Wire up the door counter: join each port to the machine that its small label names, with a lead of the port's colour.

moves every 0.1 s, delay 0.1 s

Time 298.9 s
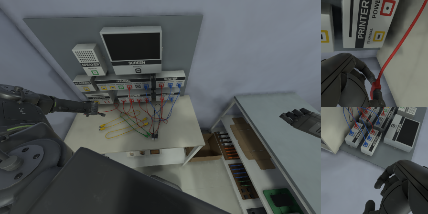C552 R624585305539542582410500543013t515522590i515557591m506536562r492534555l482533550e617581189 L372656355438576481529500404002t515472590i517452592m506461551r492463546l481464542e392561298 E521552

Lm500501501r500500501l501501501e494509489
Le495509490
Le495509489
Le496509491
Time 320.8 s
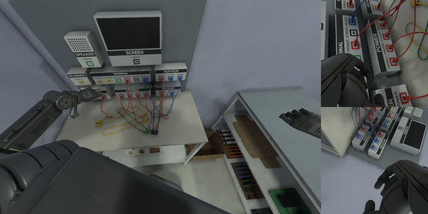C552 R624586305539542582410500543013t515522590i515557591m506536562r492534555l482533550e617581190 L402617356462576552420500441014t515480591i514442592m506463562r492466555l482467550e383584249 E521552

B488538464
B487542462
B489536468
B494521481
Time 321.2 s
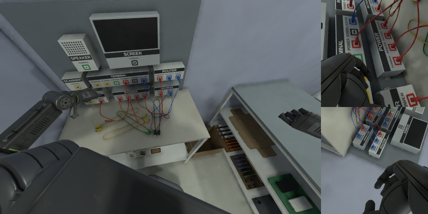C552 R624585305539542582410501543013t515522590i515557591m506536562r492534555l482533550e621581191 L402617356462576552420500441014t515480591i514442592m506463562r492466555l482467550e386584248 E521552

hold
hold
hold
hold
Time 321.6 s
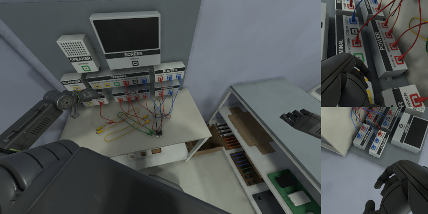C552 R625586305539542582410500543013t515522590i515557591m506536562r492534555l482533550e617582189 L403616356461576552419500441014t515480591i514442592m506463562r492466555l482467550e383584248 E521552

hold
hold
hold
hold
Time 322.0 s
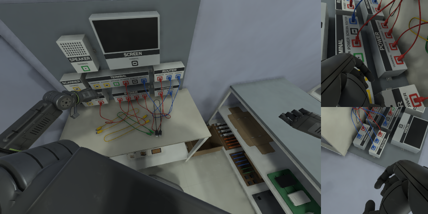C552 R624585305539542582410501543013t515522590i515557591m506536562r492534555l482533550e618581190 L403617356462576552420500441014t515480591i514442592m506463562r492466555l482467550e384584249 E521552

hold
hold
hold
L498502498500499500500
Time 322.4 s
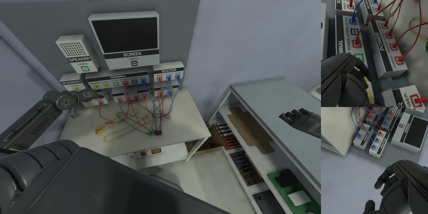C552 R624586305539542582410500543013t515522590i515557591m506536562r492534555l482533550e617581190 L402617356462576552420500441014t515480591i514442592m506463562r492466555l482467550e383584249 E521552

L494513495500493500500
L489526490500485500500
L484540485500478500500
L481548482500473500500
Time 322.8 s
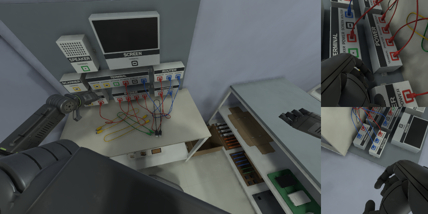C552 R624586305539542582410500543013t515522590i515557591m506536562r492534555l482533550e618581189 L400623354456576548426500432014t515480591i514442592m506463562r492466555l482467550e385587247 E521552

L481552481500471500500
L482551481500470500500
L485546482500470499500
L489540484500469499500
